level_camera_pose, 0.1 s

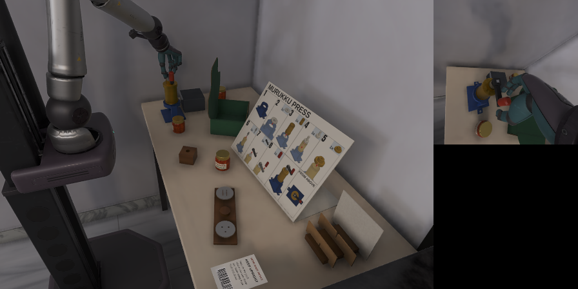R -197 489 1170, 0 100 -2, 37 2 93, 42, tips 15 18 125, 24 76 125, 6 76 125, -10 41 66, -21 39 59. Base. Camera 731, 0 59 81, 100 -1 0
R451622542500600498537502593042t500500500i500500500m500500500r500500500l500500500 B500500500

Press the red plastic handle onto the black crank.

R451615542500600498537502593043
